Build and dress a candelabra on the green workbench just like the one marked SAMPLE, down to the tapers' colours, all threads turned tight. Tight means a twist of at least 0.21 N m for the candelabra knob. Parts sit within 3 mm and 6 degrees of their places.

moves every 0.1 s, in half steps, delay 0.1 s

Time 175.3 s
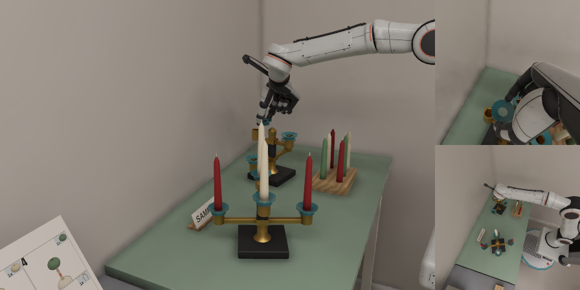C521 R539604591468593521556501583030t522531676i522602678m509564589r485561579l469559572e630530491

R495500503
R484504512
R475508519
R473508520
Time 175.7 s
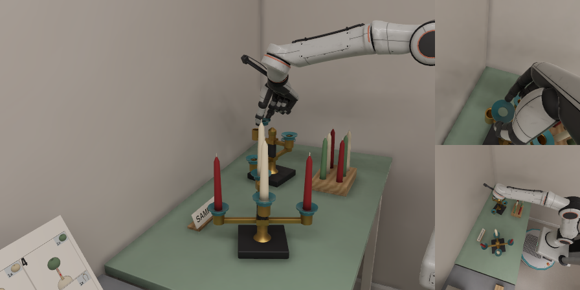C521 R537604592468593520556501583030t521531676i522602678m509564589r485561579l469559572e628532492

R480510515502500500500
R489514508
R496518501
R500518500
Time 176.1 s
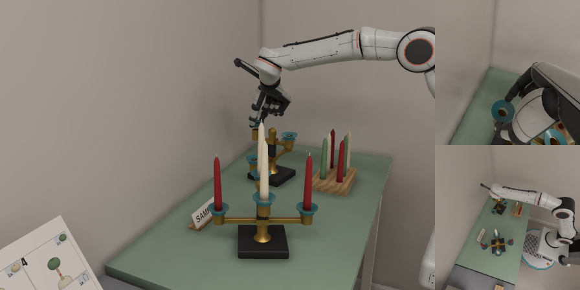C521 R533607595469593521556501583030t521531676i522602678m509564589r485561579l469559572e623536495

R502520500
R502518500
R502512498500500500500t500505499i500495499
R502504498t500499500i500499500
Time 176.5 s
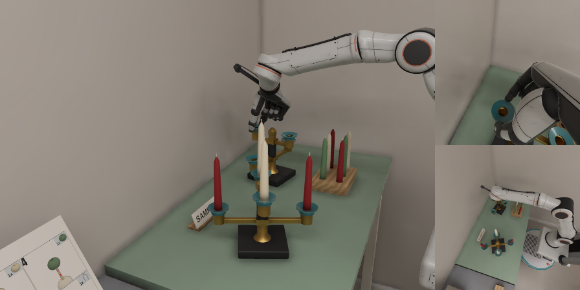C521 R532612596468592521556501583030t521531676i522602678m509564589r485561579l469559572e623536496

Ri500501500
Rt500499500i500502500
Rt500498500i500502500
Rt500497500i500503500
Rt500495500i500505500m500498506r500497504l501498504
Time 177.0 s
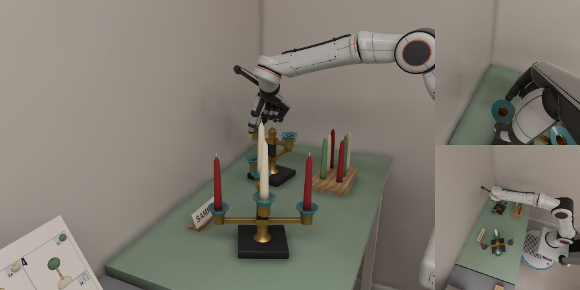C521 R532612595469593521556500583034t521529676i521604678m509564589r485561579l469559572e623536496

Rm500497510r500498504
Rm500497511r500497509l501498508
R504496501m500500509r501499506l500499506
Rm500501506r500500503
